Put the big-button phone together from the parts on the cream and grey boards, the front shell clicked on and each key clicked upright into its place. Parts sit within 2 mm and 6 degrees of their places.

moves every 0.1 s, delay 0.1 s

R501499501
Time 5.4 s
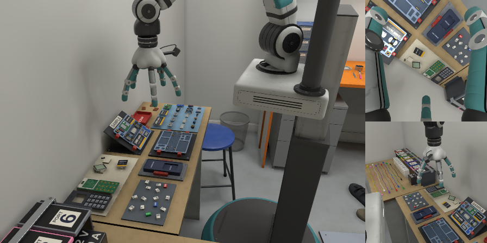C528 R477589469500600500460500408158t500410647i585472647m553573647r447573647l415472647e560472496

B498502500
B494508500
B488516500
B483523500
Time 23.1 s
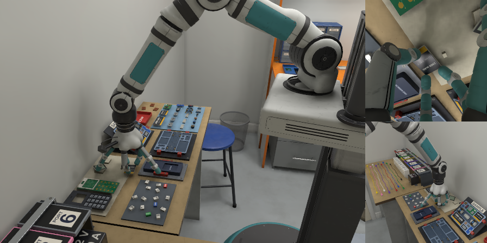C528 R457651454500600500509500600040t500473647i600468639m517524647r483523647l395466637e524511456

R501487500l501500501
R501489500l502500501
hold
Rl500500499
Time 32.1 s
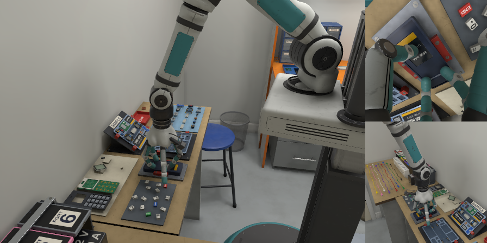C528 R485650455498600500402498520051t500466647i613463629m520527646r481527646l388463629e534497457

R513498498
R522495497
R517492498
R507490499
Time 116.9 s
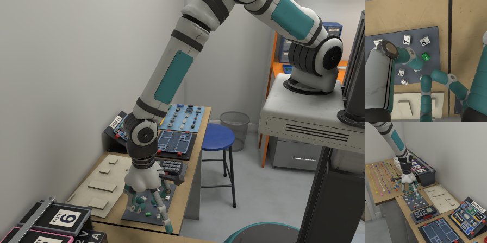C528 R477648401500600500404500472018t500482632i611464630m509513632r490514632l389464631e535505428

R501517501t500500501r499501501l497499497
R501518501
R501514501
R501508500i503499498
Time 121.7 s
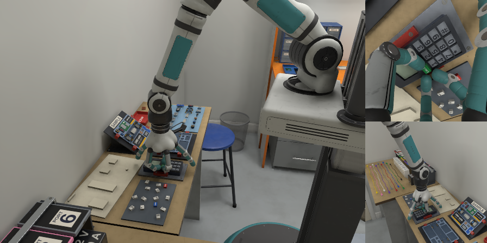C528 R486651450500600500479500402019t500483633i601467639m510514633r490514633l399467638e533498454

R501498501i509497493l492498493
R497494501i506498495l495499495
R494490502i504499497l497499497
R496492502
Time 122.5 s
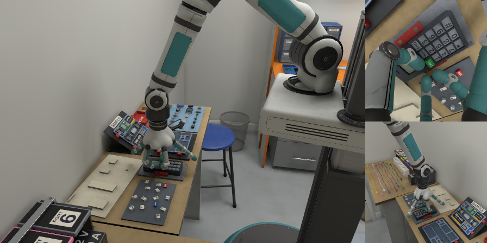C528 R484649450500600500479500402019t500483633i612463630m511514633r489515633l390464632e534497455

R500496456500493501500
R500498446500492501500l497499497
R501499441500491500500
R500499442500490500500
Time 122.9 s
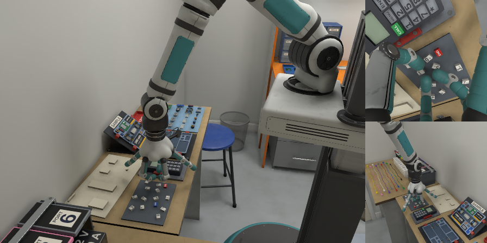C528 R483648427500600501491501400019t500483633i612463630m511514633r489515633l390464632e535499441

R500499451499492500500l496499496
R501499463499494500500
R501499481
R501499494
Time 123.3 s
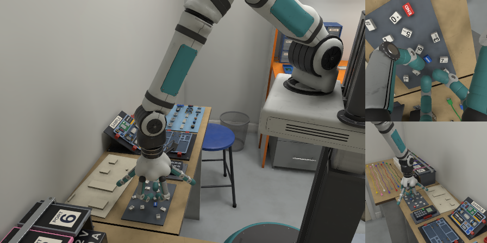C528 R482648410500600501501501400019t500483633i612463630m511514633r489515633l389464631e536501433

hold
hold
R501509501
R501519501
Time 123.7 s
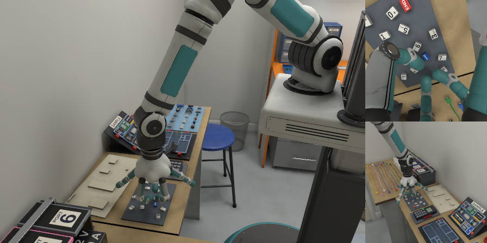C528 R482648410500600500500500400019t500483633i612463630m511514633r489515633l389464631e536501433

R501519501
R501513500
R501508500
R501505501
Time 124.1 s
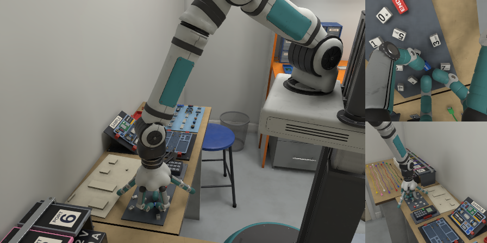C528 R482656410500600500500500400019t500483633i612463630m511514633r489515633l389464631e532507431

hold
hold
Rt500501501m499498500r501498500l498499498
Rt500504501m497496500r503496500
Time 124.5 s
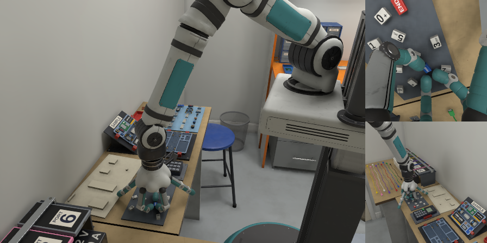C528 R482657410500600500500500400019t500484632i612463630m511514633r489515633l389464631e532507431

Rt500504501m497496500r503496500
Rt500504501m497496500r503495500
Rt500499500m500500499r503495499
R502500500t500502498m498498498r501498498l499500499
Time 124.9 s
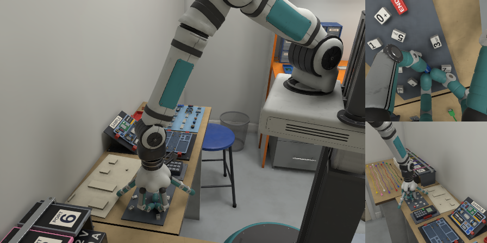C528 R482656410500600500500500400011t500487634i612463630m508511634r492510634l388464630e532507431

Rt500503497i497501503m498498497r502499497l502501502
R502497501i495502504r501500498l504501503
R502492501i495502504m499498499l504501503
R501486500i496501504l503501502
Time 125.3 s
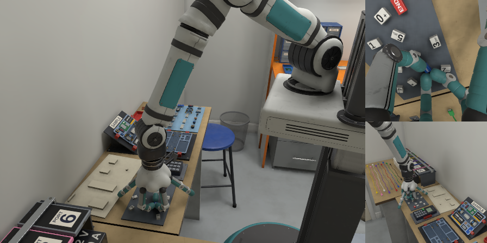C528 R482655410500600500500500400011t500487633i608465634m508512633r492511633l393465634e532506431

R501482500i494502505l505502504
R501487501i494502505m499497498r501498499l506502504
Ri497501502l506502504
hold
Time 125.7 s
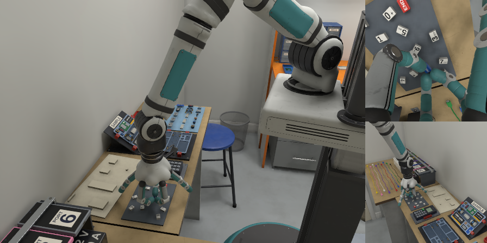C528 R482651410500600500500500400011t500487633i602467638m508512633r492511633l399467638e534503432

hold
R502492504500508500500i498501501
R502486509500519500500
R502488516500533500500
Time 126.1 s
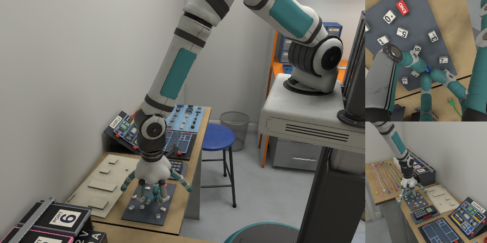C528 R482648412500600500487500401011t500487633i601468639m508512633r492511633l400468639e536501434

R503495521500544500500
R503499523500550500500
R503499524500551500500
R503499524500551500500
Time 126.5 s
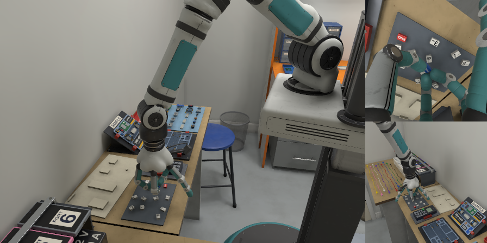C528 R483647421500600500426500433011t500487633i600468639m508512633r492511633l400468639e536498439

R503499524500551500500
R503499524501551500500
R503499523501550500500
R503499523500551501500
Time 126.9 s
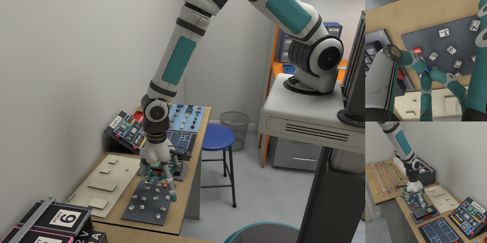C528 R484647430500600500400500493011t500487633i600468639m508512633r492511633l400468639e536497443

R503499524500551501500
R503499524500551500500
R503499524500551500500
R504499523500551500500
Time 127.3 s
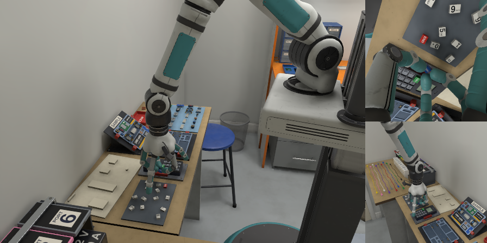C528 R485647442500600500429500571011t500487633i600468639m508512633r492511633l400468639e535496450

R503499523500551500500
R503499524500550500500
R503499523500548500500
R503503518501538500500
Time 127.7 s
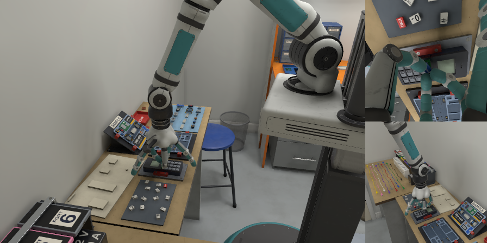C528 R486647451500600500487500599011t500487633i600468639m508512633r492511633l400468639e535495454

R502508512501526500500m500496498r500499499
R501509506500513500500
R501506502500504501500
R501503500
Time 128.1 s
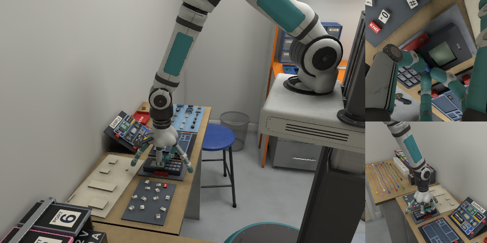C528 R486650455500600500520500598011t500487633i600468639m510511633r492511633l400468639e534497457

R501501500500500500500m499499499
R502501501t500501500m499500500r500499500
Rt500499500m501501500r500500499
hold
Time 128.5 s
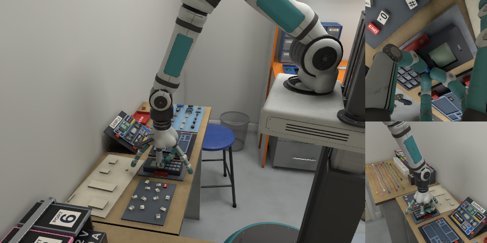C528 R486651455500600500520500598012t500487632i600468639m509510633r491512633l400468639e533498457

Rt500498500m501502500r499501499
Rt500498501m501502500r499501500
Rt500496501m502503500r498502500
hold
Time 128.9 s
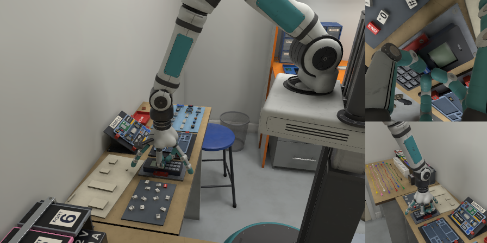C528 R486651455500600500520500598014t500486631i600468639m510512633r491512632l400468639e533498457

R501499500t500496502
R500495496t500496502
R499491493t500497502
R500492495i504499498l496499498
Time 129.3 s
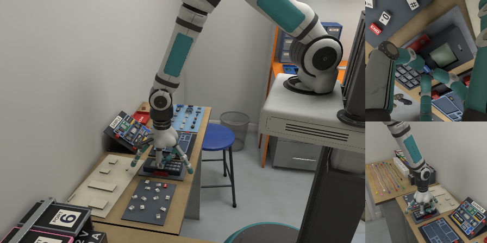C528 R486649453500600500520500598020t500481633i600468639m512514633r489514632l400468639e534497456

Rt500501500i508497494m499500500l492497494
Ri509497493l491497493
Ri507497494l492497494
R501499499i505498495m499500500
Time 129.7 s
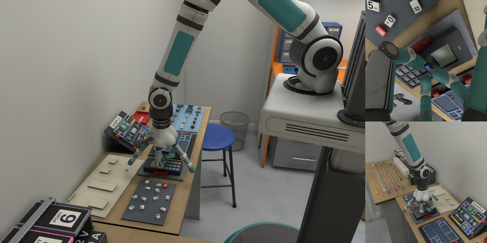C528 R486649453500600500520500598020t500482633i608465633m511514633r489514632l392465633e535496456

R502497491i503499497l497499497
R504496480500498500500
R506497467500496500500l497499497
R507498459500496500500i501500499
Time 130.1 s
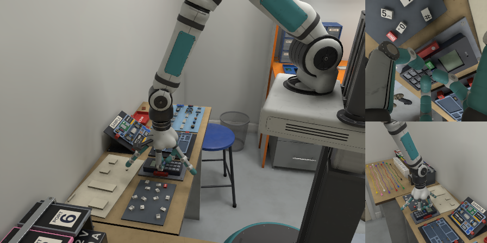C528 R487648447500600500518500598019t500482633i612464630m510514633r489514632l390464632e535496453

R507499462500496501500
R506499472
R504499486499498500500
R501499496
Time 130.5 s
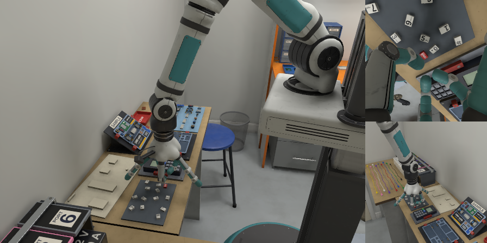C528 R489648432500600500513500599019t500482633i612464629m510514633r489514632l388464630e537496444

hold
hold
R501509500500501500500
R501518500500502500500
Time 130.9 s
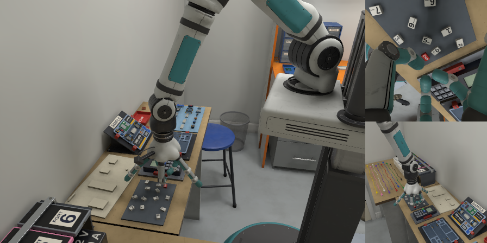C528 R489648432500600500513500599019t500482633i612464629m510514633r489514632l388464630e537496444

R501519500
R501513501
R502508501
R502505501
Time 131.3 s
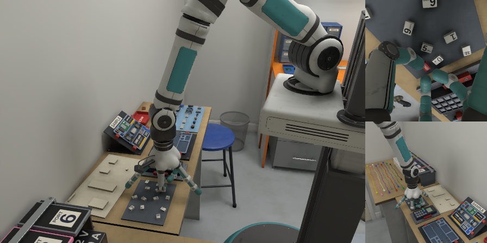C528 R489656432500600500515500599019t500482633i612464629m510514633r489514632l388464630e532502443

hold
hold
Rt500502500m499499500r501499501l499500499
R501499500t500505500m497496500r503497501
Rt500505500m497496500r503496500
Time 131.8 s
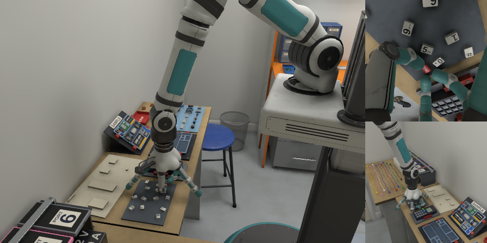C528 R489657432500600500515500599016t500484633i612464629m510513633r490513633l389464631e532502443

Rt500505500m497496500r504496500
Rt500501500m500499500r502498500
Rt500502498i499500501m499498498r502498498l499499499
Rt500503497i497501503m498498497r502498497l501500501
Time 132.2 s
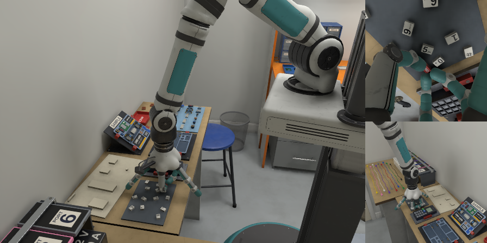C528 R489657432500600500515500599012t500486634i612464629m509511634r492511634l389464631e532502443

R501496500i496501504l503501502
R501492501i495502504r501499498l503501503
R501486501i494502505r501498498l503501503
R501483501i494502505l505502504
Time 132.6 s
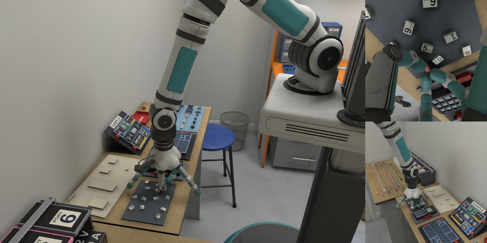C528 R489654432500600500515500599011t500487633i607466634m508511633r492511633l392465634e533500443

R501488500i495501504l502501502
Ri495502504r501498499
R501499500
hold
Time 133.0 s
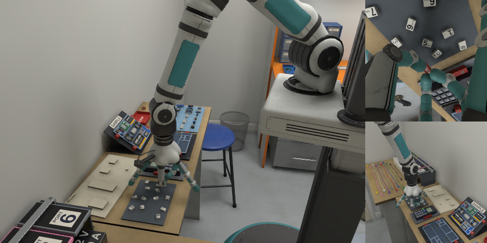C528 R489651432500600500515500599011t500487633i601467639m508511633r492511633l395466636e535498443

R501497503
R500491513
R499486526500502500500
R498489545500504500500
